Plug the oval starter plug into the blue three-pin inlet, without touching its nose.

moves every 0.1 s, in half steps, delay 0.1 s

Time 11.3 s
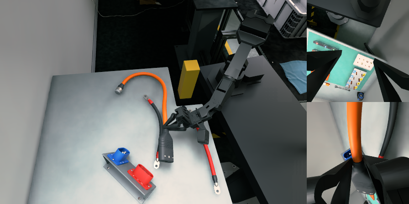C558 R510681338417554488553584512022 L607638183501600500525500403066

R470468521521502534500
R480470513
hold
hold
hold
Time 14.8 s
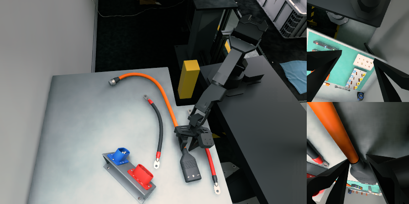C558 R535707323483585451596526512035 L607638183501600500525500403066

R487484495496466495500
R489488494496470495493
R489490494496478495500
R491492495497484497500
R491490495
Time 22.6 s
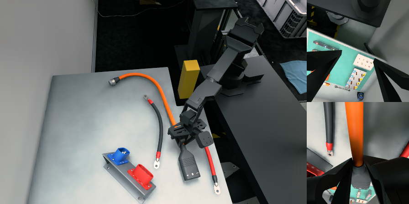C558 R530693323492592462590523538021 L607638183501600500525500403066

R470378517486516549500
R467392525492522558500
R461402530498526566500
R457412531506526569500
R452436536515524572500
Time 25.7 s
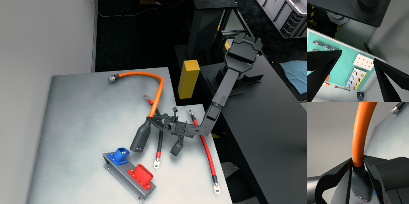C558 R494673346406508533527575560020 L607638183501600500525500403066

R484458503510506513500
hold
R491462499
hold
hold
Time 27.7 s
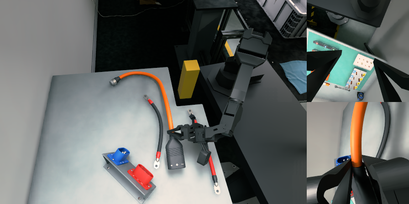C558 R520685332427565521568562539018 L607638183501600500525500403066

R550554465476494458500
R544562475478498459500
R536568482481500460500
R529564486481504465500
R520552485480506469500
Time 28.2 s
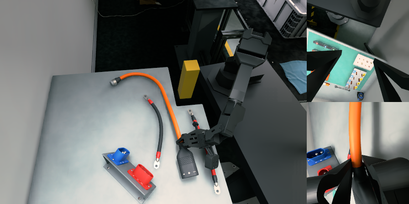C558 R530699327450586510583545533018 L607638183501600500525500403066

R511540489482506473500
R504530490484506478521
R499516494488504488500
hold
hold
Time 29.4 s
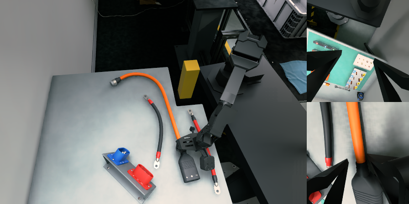C558 R533709325467594501591532526039 L607638183501600500525500403066

R500420489455486495500
R500430489449482492500
R499442492445480489500
R497446493443480488500
R494448492441482488500
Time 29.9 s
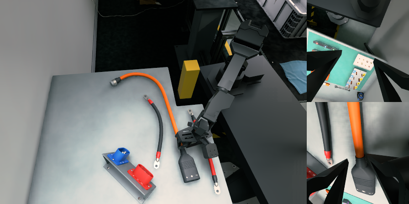C558 R534704324478593472591530530039 L607638183501600500525500403066

R492456492443484488500
R489466494447488488500
R485488496459492489500
R483506496470496491493
R483514496480500493500
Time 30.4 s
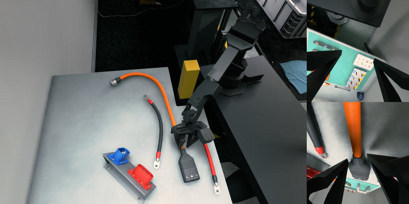C558 R533703323491583445590531532033 L607638183501600500525500403066

R488524498
hold
hold
R496500500
hold
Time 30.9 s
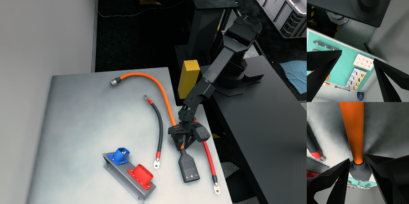C558 R532706323493581441591530530032 L607638183501600500525500403066

hold
hold
R496502500498502501494
R495508498
hold
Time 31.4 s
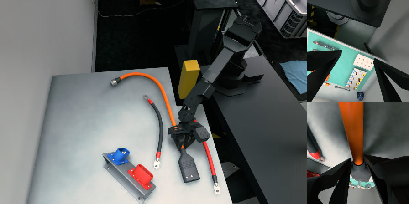C558 R532707323493581441591530530026 L607638183501600500525500403066

R496506500
R498506501500500500500
R498506501500500500473
hold
hold
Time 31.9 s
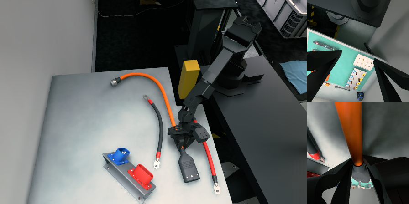C558 R531707323493580441591530530021 L607638183501600500525500403066

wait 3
R492448492493496509500
R485396485486492519500
R482366488485488526500
R477348492486490532500
R472348501488494538500
R467360510492502543500
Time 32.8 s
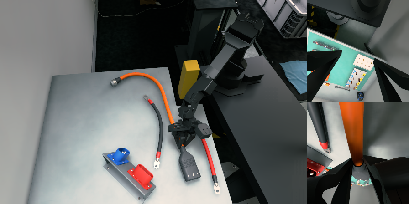C558 R530697323489579439586538534021 L607638183501600500525500403066

R460378519498510546500
R452392529502518549500
R445402539505526552500
R439410546508530555500
R433412546511530561500
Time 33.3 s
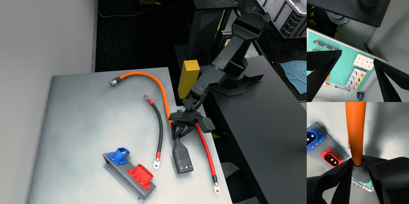C558 R521687329463577449579555526021 L607638183501600500525500403066

R433416546512526564500
R431436547520522563500
R433458546526520561500
R434464544530516559500
R438468537531514556500
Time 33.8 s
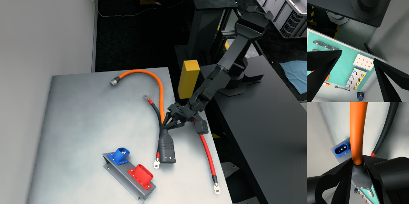C558 R509682338429564470561577520021 L607638183501600500525500403066

R448470531531510552500
R458466524526506545500
R470468517519504533500
hold
hold
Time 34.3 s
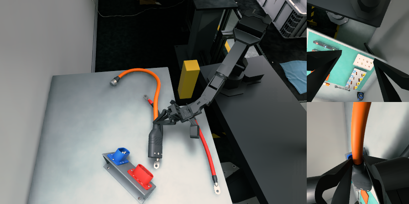C558 R501680343414549483543586528021 L607638183501600500525500403066

hold
R495480504503498507500
hold
hold
hold
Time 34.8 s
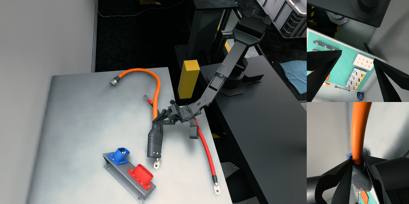C558 R501680343414548483542586529021 L607638183501600500525500403066

R475462508504502515500
R456448514508506525500
R441440525516510537500
R435436532523512543500
R440440532529512547500
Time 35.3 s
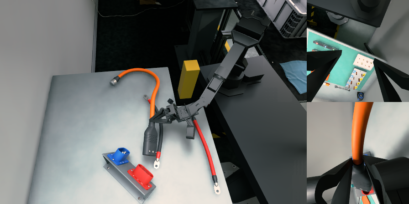C558 R496677345408538489533588533021 L607638183501600500525500403066

R444444532531512548500
R451448528533514547500
R456452523530514546500
R460456519529512542500
R466460512525510537500
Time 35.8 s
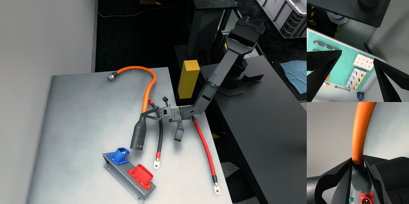C558 R488674350401515502514586549021 L607638183501600500525500403066

R471462508520508533500
R476464499515504526500
R482464494509502522500
R485464491
R491462489504500515500
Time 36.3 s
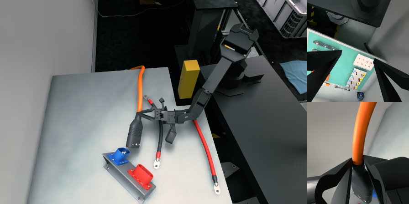C558 R484675352400504508507582556021 L607638183501600500525500403066

hold
R497458488503498512500
hold
hold
hold
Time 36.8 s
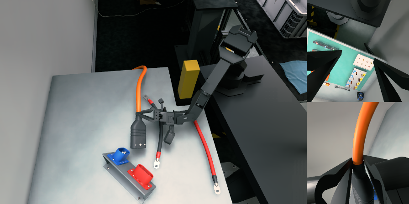C558 R483675352400503508507582557021 L607638183501600500525500403066

hold
R525450483491496495500
R551444478481496480500
R576444465472494466500
R590434457467492464500
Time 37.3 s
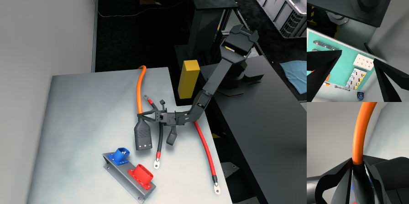C558 R488678351402516509518583552020 L607638183501600500525500403066

R594442451468488461500
R596452444470484461500
R595454438468480461500
R596452431466478462500
R596452424465478463500
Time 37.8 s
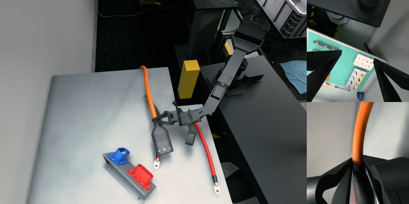C558 R504681344412548500545580539020 L607638183501600500525500403066

R593454423463478464500
R585456424461480465500
R578458428461480465500
R570468431462482466500
R564482436466486467500
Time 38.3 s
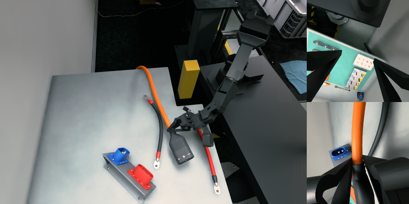C558 R520688335433573485566568533020 L607638183501600500525500403066

R560502442470488465500
R556516448472490466500
R549522451473492468500
R541526459477494471500
R537530465480494474500
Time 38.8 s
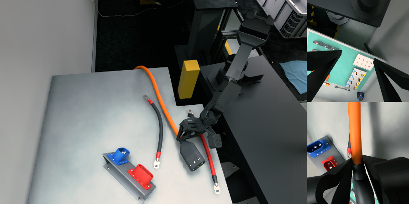C558 R529696329453584473580553528020 L607638183501600500525500403066

R533526466479496476500
R526522469481498480500
R521520472482498484500
R516518476486498487500
R510514478486498488500
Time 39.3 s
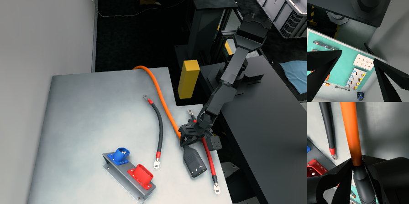C558 R534704326467588466586543526020 L607638183501600500525500403066

R506510482488500492500
R504504483489500494500
R504496485
hold
hold
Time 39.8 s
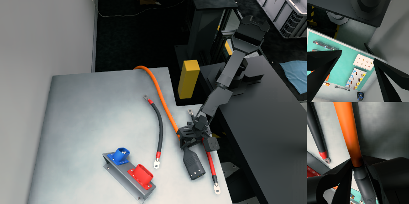C558 R534708326471589464588539526019 L607638183501600500525500403066

R503486486
hold
hold
hold
R499466487486498504521
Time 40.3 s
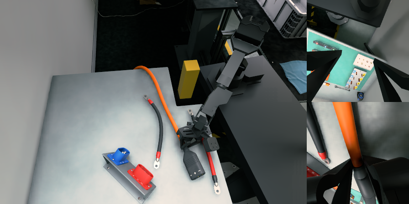C558 R534708326471589464588539526019 L607638183501600500525500403066

R497450488480496504500
R499444487473492503500
R501444487470490502500
R501444482468490501500
R502446480470494502500
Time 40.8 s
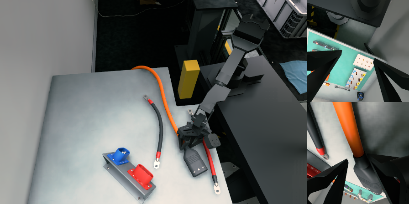C558 R535706324476585453587540528040 L607638183501600500525500403066

R501448482475498502500
hold
hold
R495460493
hold
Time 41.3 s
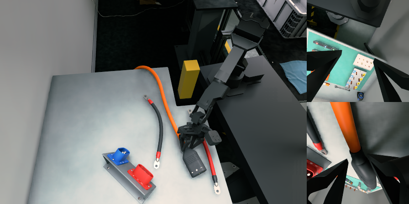C558 R536704322478582447588541526040 L607638183501600500525500403066

hold
hold
hold
hold
hold
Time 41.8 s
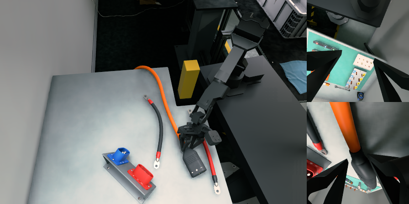C558 R536704322478582446588540526040 L607638183501600500525500403066

hold
hold
hold
hold
hold
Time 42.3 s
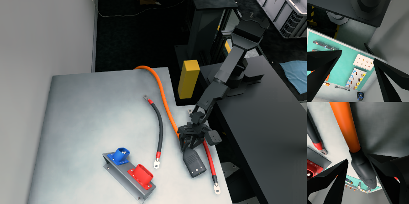C558 R536704322478582446588540526040 L607638183501600500525500403066

hold
hold
hold
hold
R493472494492500497500
R493482494491498489500
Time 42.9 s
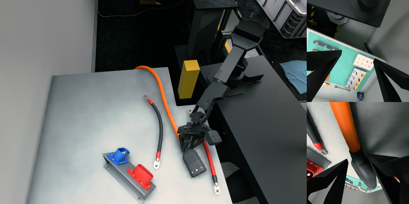C558 R536704322478582446588540526040 L607638183501600500525500403066

R491482495489496479500
R489482494487496471500
R489482494486496467500
R490482496485496465500
R491480495485494465500
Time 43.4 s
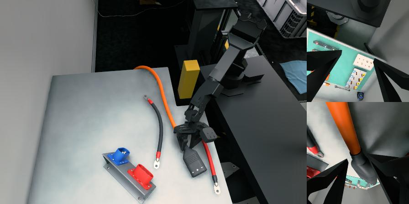C558 R536704322494581442592527527040 L607638183501600500525500403066

R491480495486494467495
R491482495487496471500
R489482494489498479500
R489484494492498486500
hold
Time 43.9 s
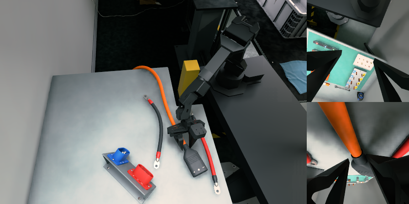C558 R536703323512577437595509529035 L607638183501600500525500403066

hold
R491486495
hold
hold
hold
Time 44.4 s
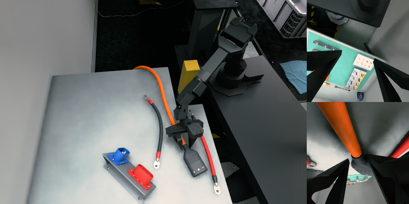C558 R536703323515576437595506530035 L607638183501600500525500403066

R495478498494502516500
R498470501490502528494
R499470503489504535500
R498464501490502537500
R497470499491502530500
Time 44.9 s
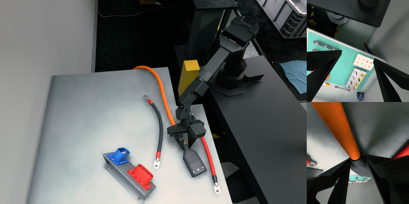C558 R536704323507576435594517529029 L607638183501600500525500403066

R497474497493502525500
R497474497
hold
hold
hold
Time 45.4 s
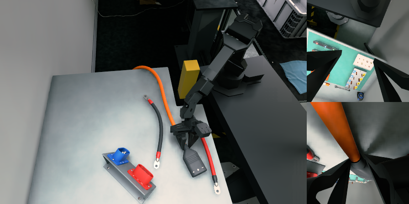C558 R536706324499576435592526529029 L607638183501600500525500403066

hold
hold
R493466494492502517500
R490468496489504524500
R490468496489506524500
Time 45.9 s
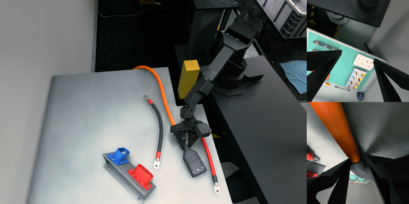C558 R535706324497576435592528528029 L607638183501600500525500403066

R492466497490504517470
hold
R496464495494502507500
hold
hold
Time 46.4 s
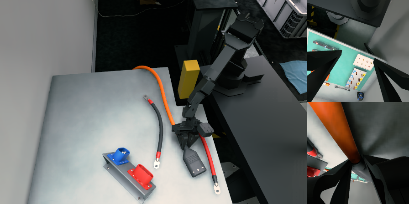C558 R535706324491574433590535526023 L607638183501600500525500403066

hold
R491438489494506511500
R486414482494510518500
R484404478496514521500
R487396475498516525500
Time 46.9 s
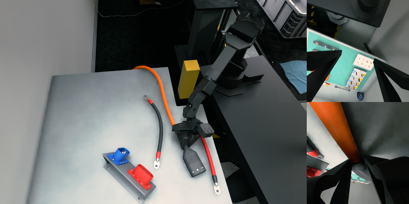C558 R535705324488576436591535524023 L607638183501600500525500403066

R491398473499518529500
R495400472500518530500
R496396471498516536500
R496392469498516540500
R497388468497516545500
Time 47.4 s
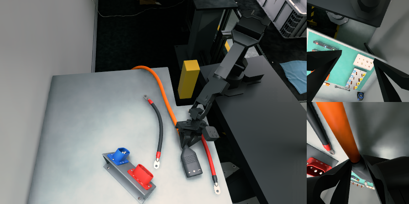C558 R534700324471579446590542513023 L607638183501600500525500403066

R497386468498516546500
R499382468495514550500
R498384466495512554500
R500400463496510556500
R501418461498510555500
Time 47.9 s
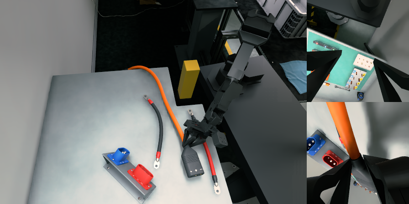C558 R533692322445572458579562503023 L607638183501600500525500403066

R501422461497508558500
R498424460497508558500
R498424460495506559500
R498418460493504560500
R499416461490502559500
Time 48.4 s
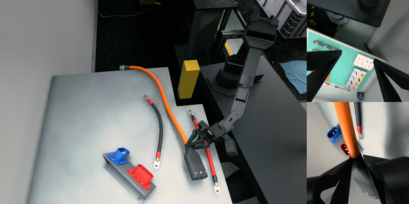C558 R532684318421550465554584497023 L607638183501600500525500403066

R501416462492500558500
R501418462491498556500
R501418462492496553500
R501420462491494550500
R500422465492492547500
